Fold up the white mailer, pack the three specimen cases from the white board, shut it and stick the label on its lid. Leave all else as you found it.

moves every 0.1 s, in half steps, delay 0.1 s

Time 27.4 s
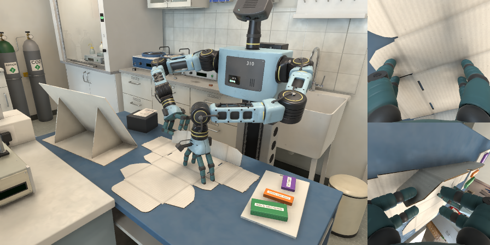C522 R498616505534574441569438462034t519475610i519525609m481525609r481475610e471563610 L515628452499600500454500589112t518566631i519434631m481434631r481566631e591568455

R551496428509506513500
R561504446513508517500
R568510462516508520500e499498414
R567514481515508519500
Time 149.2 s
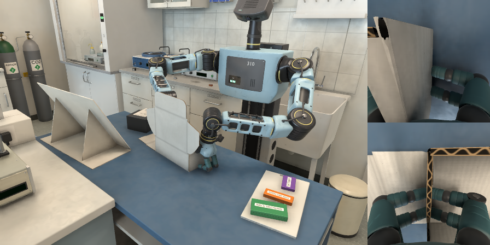C522 R485632505499600500565500424000t519493607i519506607m481507606r481494606e470557578 L518634466486598516562521425004t519509605i519489606m481489606r481509603e602585458

hold
hold
L501504501500500497500t500496498i500507496m500507496r500493497
L503492500497500497500t500499499i500503499m500503499r500498499
L503482500495500494500t500501500i500499500m500499500r500501500
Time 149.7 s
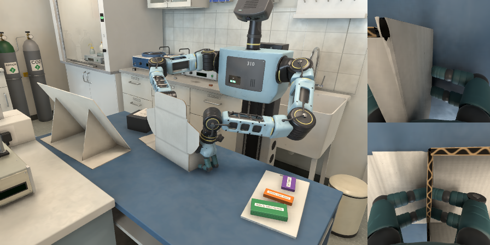C522 R485632505499600500565500424000t519493607i519506607m481507606r481494606e470557578 L518634466486598516563521425004t519509605i519489606m481489606r481509603e602585458

L503474500490500493500t500503500i500497500m500497500r500503500
L503468500488500490500t500505500i500495499m500495499r500505500
L503468500486500488500t500514502i500488501m500488501r500514504
L501472499486500488500t500512503i500486502m500486502r500512505
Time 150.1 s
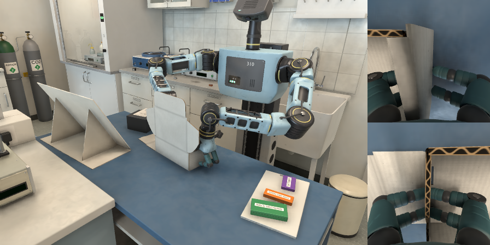C522 R484632505499600500565500424000t519493607i519506607m481507606r481494606e470557578 L519630466491599510564514424014t519514606i519484607m481484607r481513604e600583458

L501476499486500488500i500487502m500487502r500509504
Li500491502m500491502
L500492500t500501501i500492502m500496501
Lr500501501
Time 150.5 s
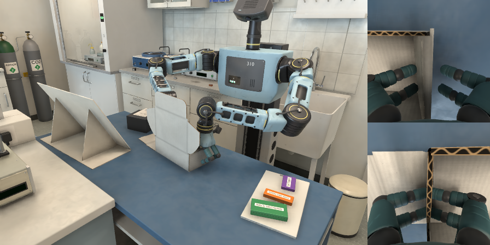C522 R484632505499600500565500424000t519493607i519506607m481507606r481494606e470557578 L519627466496600504564505424034t519524609i519475610m481475610r481524608e597581458

Lr500501501
Li500496500
Li500500499
L500500500i500501499
hold
hold
L499502501
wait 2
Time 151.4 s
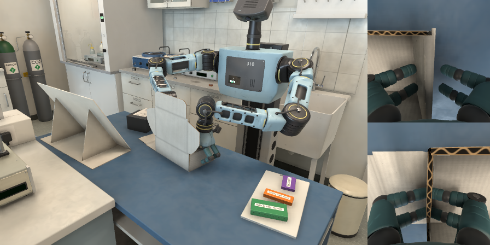C522 R485632505499600500565500424000t519493607i519506607m481507606r481494606e470557578 L519627466497600503564505423035t519525609i519474610m481474610r481525609e596580458

Lm500499500
Lm500499500
Lm500500499
Lm500501500
L501502499506500503500t500489500m500511500r500490500
L500504500517500512500t500498499i500503499m500503499r500497499
L500504500525500521500t500496497i500511495m500509495r500492495
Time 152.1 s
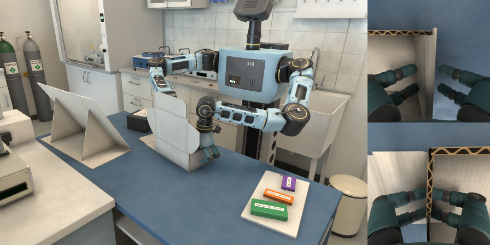C522 R484632505499600500565500424000t519493607i519506607m481507606r481494606e470557578 L519627466496600505564506424029t519520610i519475610m481478610r481521609e596581458

L500504500530500527500t500494493i500517489m500514489r500488490
L501504499531500528500t500490492i500518487m500517486r500484487
L501504499529500525500t500492494i500512492m500512491r500489492
L501504499526500522500t500489493i500512495m500512494r500489495
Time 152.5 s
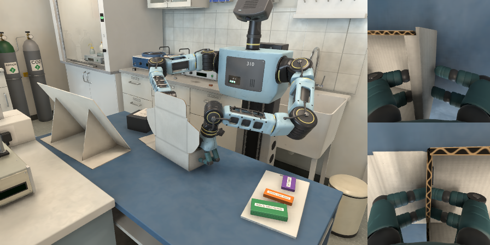C522 R484632505499600500565500424000t519493607i519506607m481507606r481494606e470557578 L518628467483596520562526426010t519515606i519489602m481489603r481510602e603584457

L501504499522500518500t500492495i500509496m500510496r500491497
L500506500516502515500t500496498i500507497m500507497r500493499
L500510500t500499500i500504498m500504498r500497501
Lt500503502i500501500m500500499r500501503
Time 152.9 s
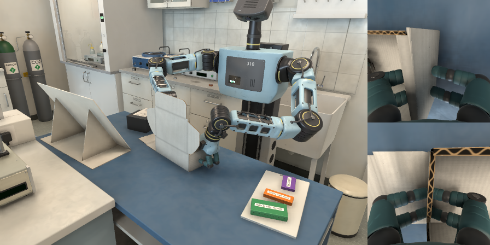C522 R485632505499600500565500424000t519493607i519506607m481507606r481493607e470557578 L518627467474592530559540430007t519511606i519488606m481488606r481510603e607586457

Li500499500m500500499r500502504
Lt500503502
Lt500501500m500500501
Li500501500m500501500r500499501
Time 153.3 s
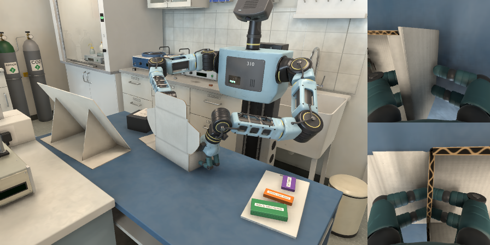C522 R485632505499600500565500424000t519493607i519506607m481507606r481494607e470557578 L518629467473591531558541430012t519514608i519486606m481487606r481512606e608587457

Lt500499499i500502499m500502499r500498500
Li500503499m500503498r500498499
Lt500497499i500505498m500505498r500496499
Lr500497499
R500500500500500500500 L500500500t500498500i500504499m500504499
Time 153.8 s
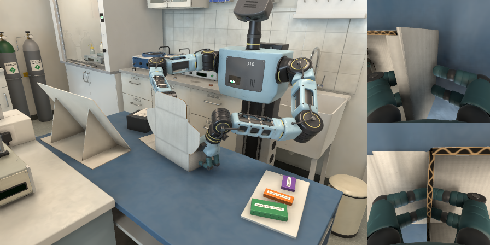C522 R485632505499600500565500424000t519493607i519506607m481507606r481493607e470557578 L518629467473591531558542430009t519512606i519487606m481487607r481511606e608587457

hold
Lm500503498
hold
Rr500510493 Li500503498
Rt500506496i500491493m500490493r500510492 Li500502499
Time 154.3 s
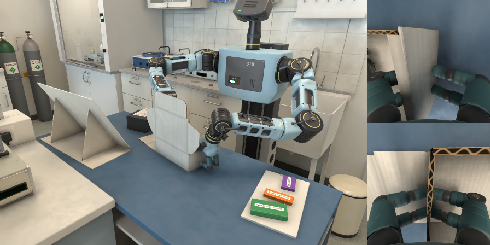C522 R484631505499600500565500424000t519493608i519507607m481507607r481493607e470557578 L518629467473591531558541430008t519512607i519488607m481488607r481511606e608587457

R501508501t500509492i500486487m500485487r500515487 L501502501t500501501i500501500m500501500r500499501
R501516501501502499500t500510491i500485486m500484486r500516485 L501502501501500501500t500502501i500499500m500499500r500501501
R501520501t500510492r500516486 L503504503
Lt500502501i500499501m500499501r500502502
Ri500485488m500485488 L501502501r500501501
Lt500499500i500501500m500501500r500499500
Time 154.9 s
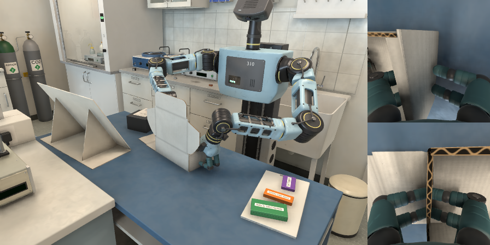C522 R485632505499600500564500423000t518494606i519506606m481506606r481494606e470557578 L518629467473591532558542430012t519514608i519486608m481486608r481512607e609587457

Lt500500501i500500501m500500501r500501502
Lr500502502
hold
hold
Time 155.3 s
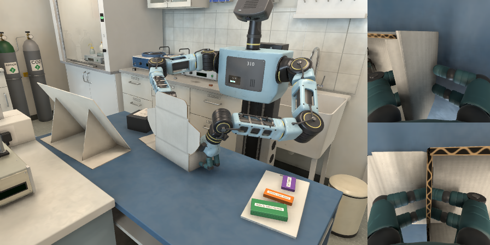C522 R485632505499600500564500423000t518494606i519506606m481506606r481494606e470558578 L518629467472591532558542430013t519514609i519485609m481486609r481513609e609587457

Li500501500
R500500500500500500500 Lm500501500
hold
Li500501500
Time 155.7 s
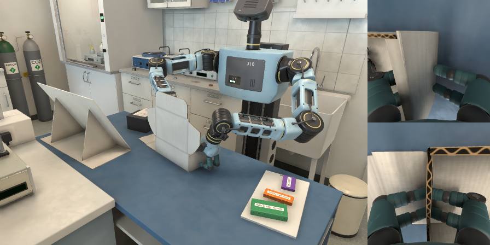C522 R485632505499600500564500423000t518494606i519506606m481506606r481494606e470558578 L518629467472591532558542430013t519514609i519485609m481485609r481514609e609587457

hold
hold
R500512503 Lm500501499
R500520503501500499500 Li500501499
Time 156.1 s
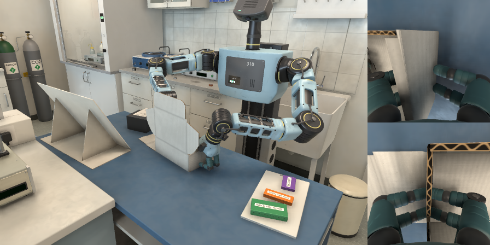C522 R485631505499600500564500423000t519494607i519506607m481506606r481494606e470557578 L518629467473591532558542430013t519514609i519486610m481486610r481515610e609587457

R500522503 Lr500499500
hold
hold
Li500501499
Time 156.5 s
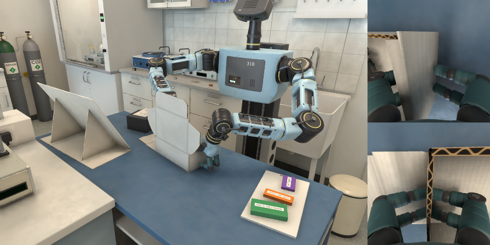C522 R485632505499600500564500423000t518494606i519506606m481506606r481494606e470558578 L518629467472591532558542430012t519514609i519486609m481486609r481514610e609587457

Lm500501499r500500499
hold
Ri500486489m500486489r500515488 L500498500
R500516503t500508494i500487490m500487490r500514489 L501496499506498503500
R500514503t500508495i500488491m500487491r500513490 L501494499510498507500i500501499
R500512503t500507495m500488491r500512491 L501496499511500509500
